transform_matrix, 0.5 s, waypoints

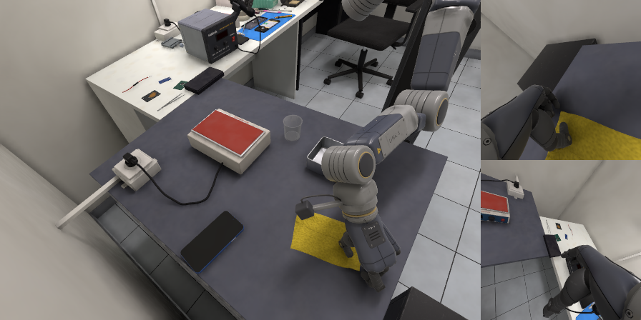R 469 -131 259, 0 0 -100, 100 0 0, 96, tips 15 -12 123, 21 106 124, 4 106 125, -13 107 122, -28 104 102. L 429 675 4, 0 -1 -100, 28 -96 1, 18, tips 17 -24 106, 17 -70 108, 7 -44 74, -10 -40 66, -21 -39 59. Camera 616 821 570, 3 -65 -76, -99 10 -13
right matrix: -0.001 1.000 -0.002 0.469 1.000 0.001 -0.002 -0.131 -0.002 -0.002 -1.000 0.259; gripper: 0.096; thumb: 0.015 -0.012 0.123; index: 0.021 0.106 0.124; middle: 0.004 0.106 0.125; ring: -0.013 0.107 0.122; little: -0.028 0.104 0.102
left matrix: 0.960 0.279 0.002 0.429 0.279 -0.960 -0.008 0.675 0.000 0.008 -1.000 0.004; gripper: 0.018; thumb: 0.017 -0.024 0.106; index: 0.017 -0.070 0.108; middle: 0.007 -0.044 0.074; ring: -0.010 -0.040 0.066; little: -0.021 -0.039 0.059

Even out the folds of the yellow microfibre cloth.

right matrix: -0.001 1.000 -0.001 0.469 1.000 0.001 -0.001 -0.131 -0.001 -0.001 -1.000 0.259
left matrix: 0.960 0.281 0.002 0.429 0.281 -0.960 -0.008 0.672 -0.001 0.008 -1.000 -0.009; gripper: 0.012; thumb: 0.017 -0.029 0.105; index: 0.017 -0.066 0.106; middle: 0.007 -0.044 0.071; ring: -0.010 -0.040 0.063; little: -0.020 -0.040 0.057
